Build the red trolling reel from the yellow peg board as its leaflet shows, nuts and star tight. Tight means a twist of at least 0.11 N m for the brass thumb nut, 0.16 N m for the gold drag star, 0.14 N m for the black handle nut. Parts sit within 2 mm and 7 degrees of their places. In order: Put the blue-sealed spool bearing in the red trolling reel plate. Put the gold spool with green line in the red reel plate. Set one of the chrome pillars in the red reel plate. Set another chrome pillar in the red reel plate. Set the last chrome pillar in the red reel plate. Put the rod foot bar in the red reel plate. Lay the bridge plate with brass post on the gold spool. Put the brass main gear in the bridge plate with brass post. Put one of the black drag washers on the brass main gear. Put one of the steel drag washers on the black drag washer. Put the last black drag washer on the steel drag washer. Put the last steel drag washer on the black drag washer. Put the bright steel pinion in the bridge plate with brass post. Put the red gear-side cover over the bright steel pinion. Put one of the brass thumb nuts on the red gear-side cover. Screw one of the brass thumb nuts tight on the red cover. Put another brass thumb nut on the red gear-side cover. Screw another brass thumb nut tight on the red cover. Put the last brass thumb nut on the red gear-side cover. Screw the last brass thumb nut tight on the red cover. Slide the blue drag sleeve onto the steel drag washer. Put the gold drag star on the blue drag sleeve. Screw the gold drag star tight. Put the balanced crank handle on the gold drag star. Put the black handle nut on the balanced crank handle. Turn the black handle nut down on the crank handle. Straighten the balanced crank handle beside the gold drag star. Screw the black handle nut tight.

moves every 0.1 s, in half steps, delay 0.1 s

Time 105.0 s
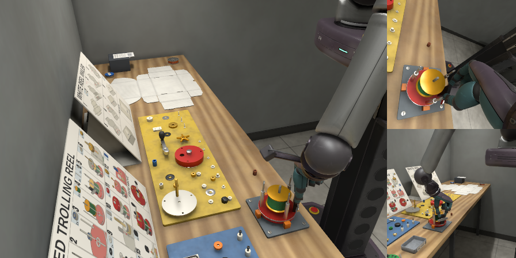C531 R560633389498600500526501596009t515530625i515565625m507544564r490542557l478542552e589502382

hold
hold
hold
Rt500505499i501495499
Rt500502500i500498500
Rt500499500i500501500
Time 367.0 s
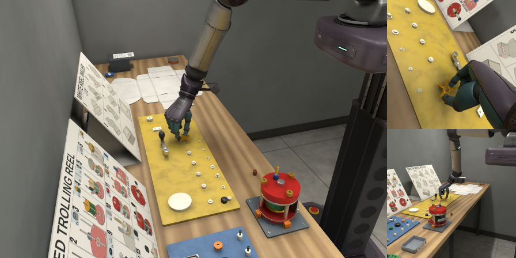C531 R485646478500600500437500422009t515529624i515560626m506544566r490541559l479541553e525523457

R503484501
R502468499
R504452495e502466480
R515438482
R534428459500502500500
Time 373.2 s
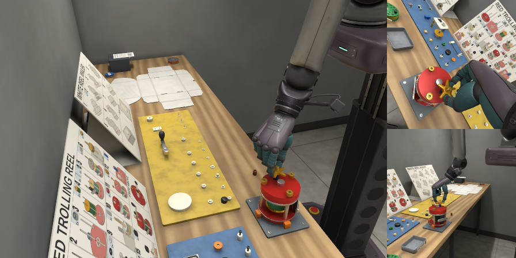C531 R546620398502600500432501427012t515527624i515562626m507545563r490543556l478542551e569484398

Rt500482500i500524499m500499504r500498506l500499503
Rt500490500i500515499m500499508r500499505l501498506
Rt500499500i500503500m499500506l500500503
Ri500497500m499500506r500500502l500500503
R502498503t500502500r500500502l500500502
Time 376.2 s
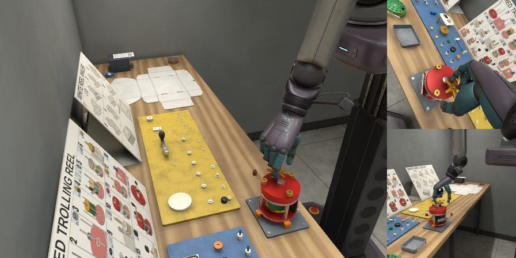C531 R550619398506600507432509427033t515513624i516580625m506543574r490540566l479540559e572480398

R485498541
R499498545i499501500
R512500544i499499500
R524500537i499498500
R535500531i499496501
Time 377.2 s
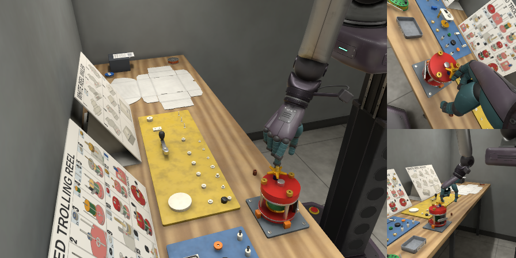C531 R556619408506600507432509427034t515513624i514581625m506543574r490540566l479540559e569483399

R517498462i501497500
R503498459i501499500
R490500460i501501500e524492493
R478500467i501502500e511492498
R469500476i501504500e499494503
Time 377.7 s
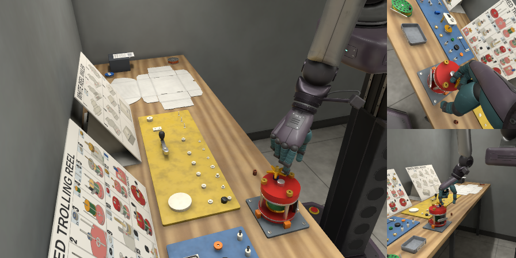C531 R558619400506600507432509427031t515513624i515575625m506543574r490540566l479540559e574481396

R462498488i500505500e484494512
R458498500i500507500e475496517
R461498512e470498520
R466500525i499506500
R478500534
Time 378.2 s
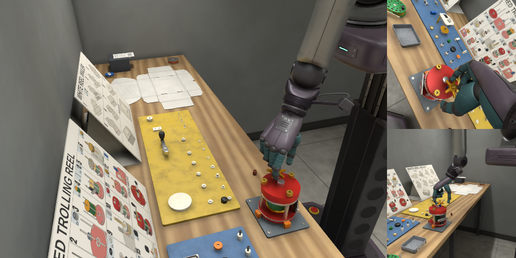C531 R550619398506600507432509427033t515513624i516580625m506543574r490540566l479540559e572480398

R489500539
R498498532
Ri499499501
hold
Ri499497500
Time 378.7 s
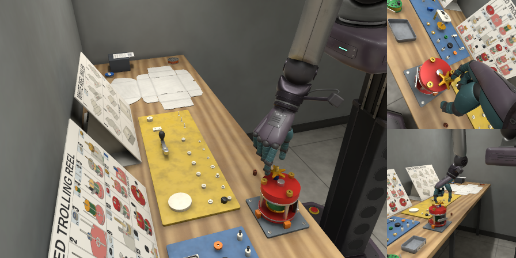C531 R548619403506600506432509427036t515513624i515585626m506543574r490540566l479540559e567481401

Ri499496500
Ri499495500
hold
Ri500495500
hold
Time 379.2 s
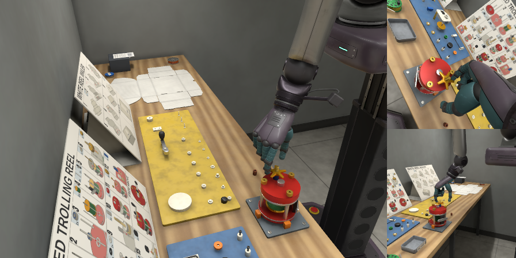C531 R548619404506600506432509427035t515513624i514582626m506543574r490540566l479540559e567481401

Ri501495499
hold
hold
hold
R507498515
R512498528
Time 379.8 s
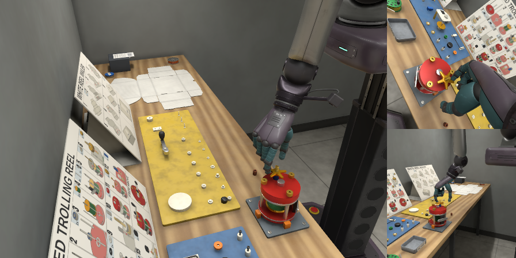C531 R548620404506600507432509427034t515513624i515581625m506543574r490540566l479540559e567481401

R521500534
R530500531i501495500
R539500519
R545498506
R543498490
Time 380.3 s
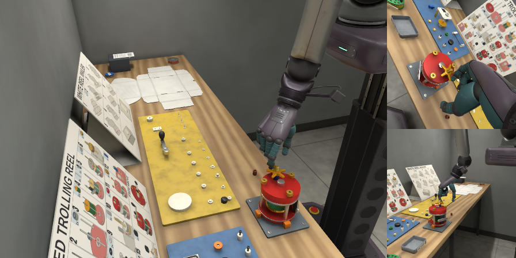C531 R552620409506600507432509427033t515513624i515580625m506543574r490540566l479540559e566483401

R537498480
R527500467i500499500
R517500462
R503498459i500502500
R491498461
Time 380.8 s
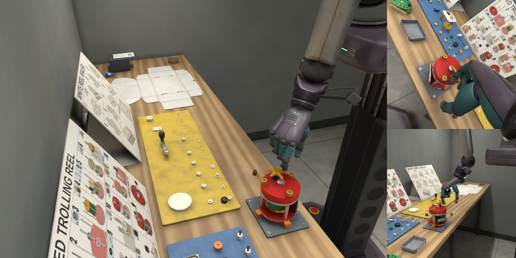C531 R559620404506600507432509427031t515513624i515576625m506543574r490540566l479540559e572483397

R478498467i500504501
R468498475i500505501
R462498488i500506501
R458498500i500506500e482498513
R460498515e477500516
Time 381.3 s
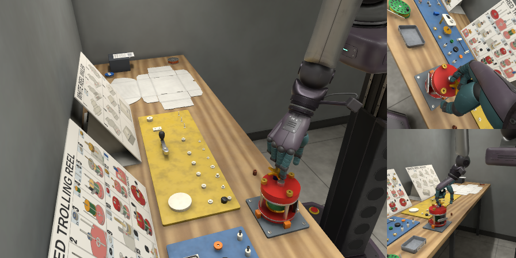C531 R555620397506600507432509427032t515513624i515578626m506543574r490540566l479540559e572480398

R465498523i499505500
R475500536i499504500
R485500541
R499500545i499500499
R511498542i499498499
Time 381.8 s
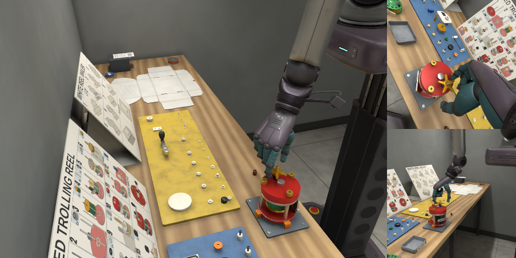C531 R548620402506600506432509427035t515513624i515584626m506543574r490540566l479540559e567481402

R524498537i499497499
R535498531i500496500
R541500518i500495500
R545500506i500494500
R543500490i501493500
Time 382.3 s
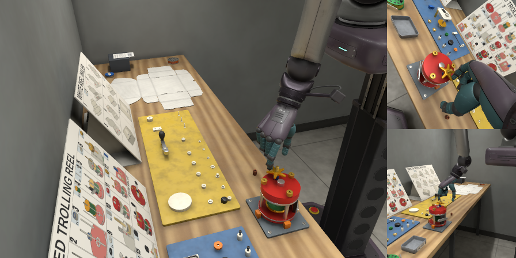C531 R552619408506600506432509427036t515513624i514585625m506543574r490540566l479540559e565482402

R539498479i501493500
R528498469
R518498464i501497500
R503498459i501499501
R491500461i501501501
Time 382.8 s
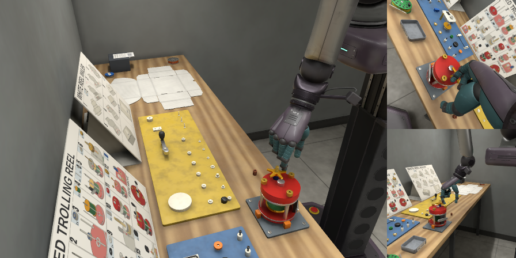C531 R559620404506600507432509427032t515513624i514576625m506543574r490540566l479540559e571482398

R479498468i501503501
R472498480i501504500
R475498489i500506500
Ri500507500
Ri499507500
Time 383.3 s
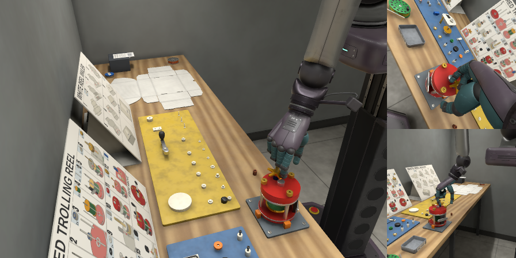C531 R555620398506600507432509427031t515513624i516575625m506543574r490540566l479540559e572480399

Ri499506500
Ri499505500
hold
hold
Ri499503500
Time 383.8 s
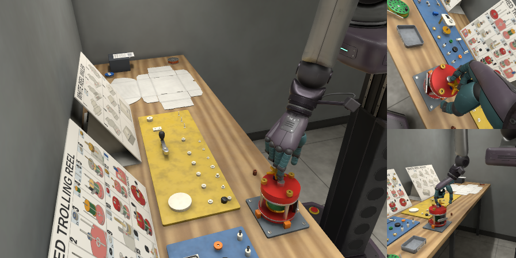C531 R554620398506600506432509427034t515513624i516581625m506543574r490540566l479540559e571480399

hold
R497500499
R493500500i499502500
R488500500
R488498503i499501500
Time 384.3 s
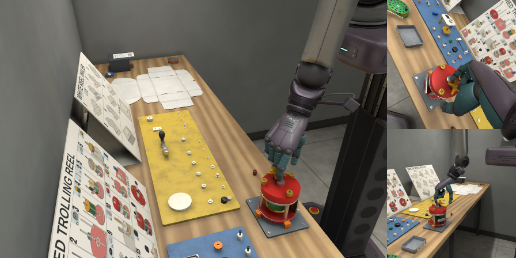C531 R554620398506600507432509427034t515513624i515582625m506543574r490540566l479540559e571480399

R486498504
R485498507
R486500508
R487500510i499501500
R488502512
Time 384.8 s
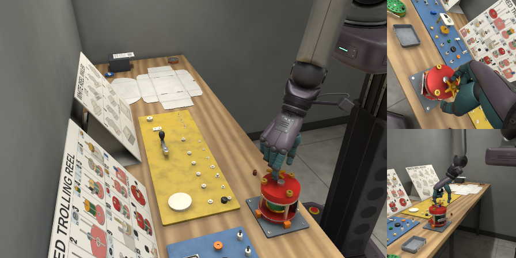C531 R551620398506600506432509427034t515513624i515581626m506543574r490540566l479540559e569480401

R491502512e496506498
R492502514e496506498
R493500516e496504500
R495500515i500500499e491504505
R496500516
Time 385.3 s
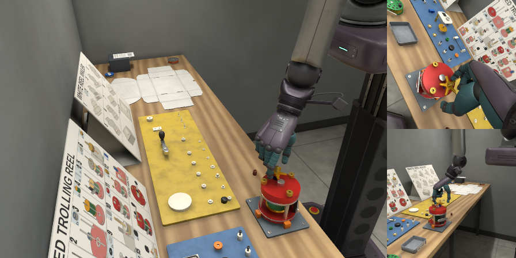C531 R549620400506600506432509427034t515513624i515582626m506543574r490540566l479540559e567481401

R497500518i500499500
R500498519
R501498518i499498500
R504498519i499497500
R504500519
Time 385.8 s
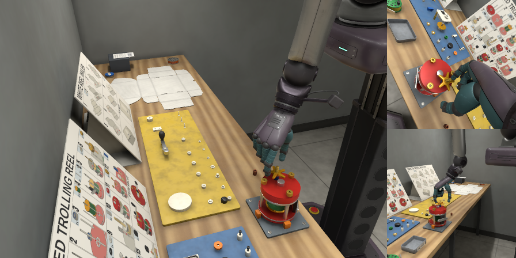C531 R548620403506600506432509427035t515513624i515582625m506543574r490540566l479540559e565481402

R506500517i500497500
R508500516i500496500
R509498515i501496500
R512498516
R513498513i501496500
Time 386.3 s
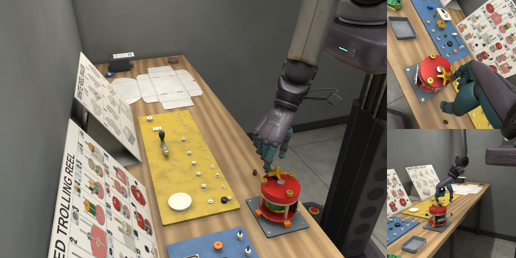C531 R549620406506600506432509427034t515513624i514581625m506543574r490540566l479540559e564482403

R514500512
R515500510
R517500509i500495500
R519498508
R517498506
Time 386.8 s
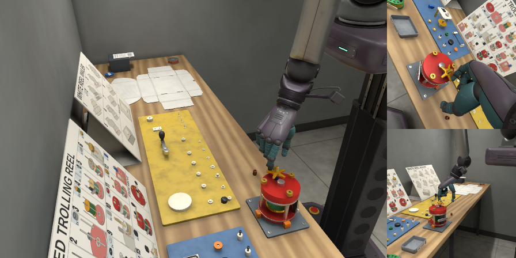C531 R551620408506600507432509427034t515513624i515581625m506543574r490540566l479540559e564483402

R516498504
R517498501i501497500
R516498500
R518498499i501498500
R517500497
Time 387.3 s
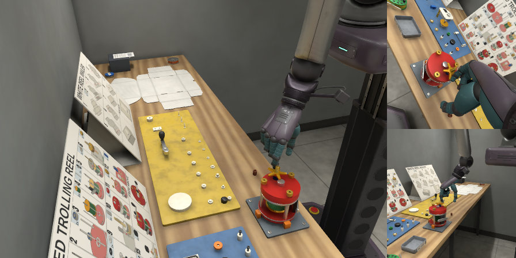C531 R554620408506600507432509427033t515513624i515579625m506543574r490540566l479540559e565483401

R516500495
R515500493i501499500
R514498492
R513498490i501500500
R512498488
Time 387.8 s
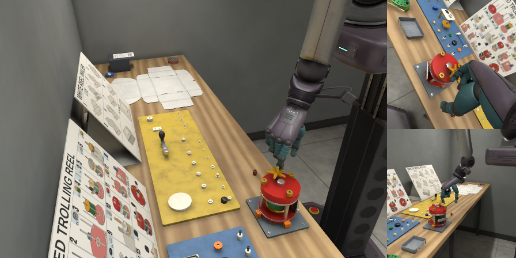C531 R557620407506600507432509427033t515513624i515578625m506543574r490540566l479540559e567483399

R509500488i501501500
R506500487i501502500
R506500487
R503498486i500503500
R503498486i500503500
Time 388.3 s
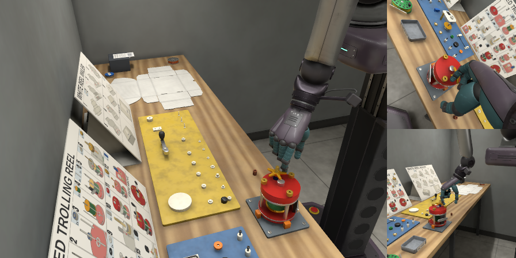C531 R559620404506600507432509427032t515513624i516578625m506543574r490540566l479540559e570483398

R501496486i500503500
R499496487i500503500
R497496488i500504500
hold
R500498496
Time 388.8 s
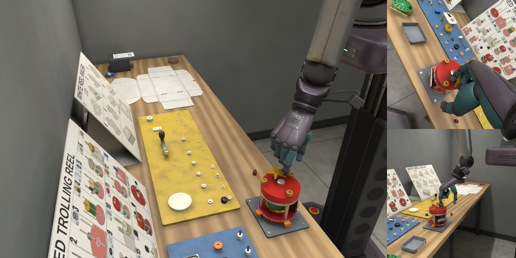C531 R559620401506600507432509427033t515513624i515579625m506543574r490540566l479540559e571482398

hold
Ri500504500
Ri499505500
hold
hold
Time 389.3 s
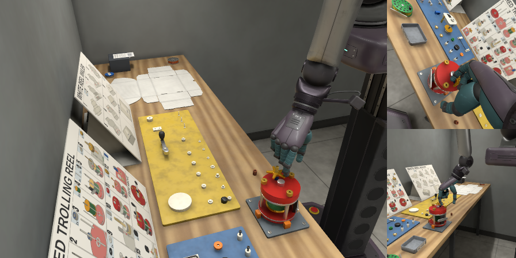C531 R558620401506600507432509427033t515513624i515579625m506543574r490540566l479540559e572481398

R500498500
R495498496
R493498492
R491498489
R490498492
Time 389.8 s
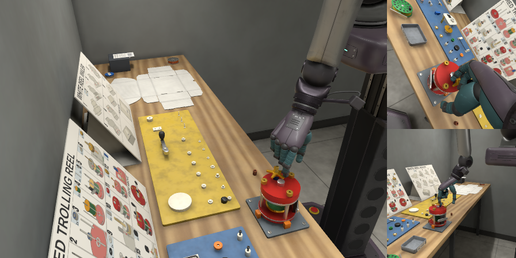C531 R558620400506600506432509427034t515513624i515580625m506543574r490540566l479540559e572481398

R489500493
R488500496i500504501
R486500497
R486500497
R486498499
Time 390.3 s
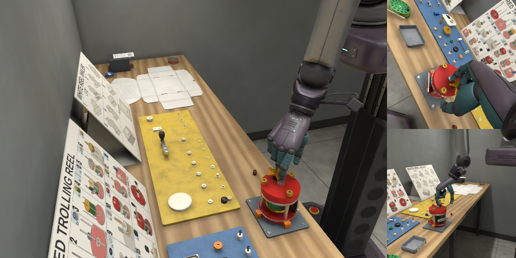C531 R556620398506600506432509427034t515513624i515582626m506543574r490540566l479540559e571480399

R486498499
R485498502i500501499
R486498504
R485500507
R486500508
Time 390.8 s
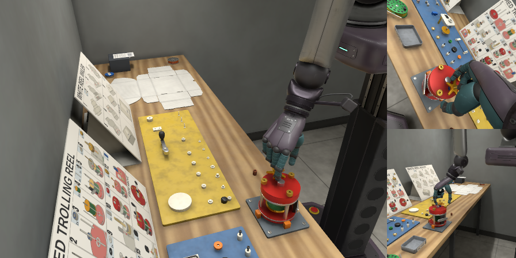C531 R552620397506600507432509427034t515513624i516581625m506543574r490540566l479540559e569480400

R487500510i499501500
R490502511
R489502513
R490502515e495506499
R490500515i499501500e496506500
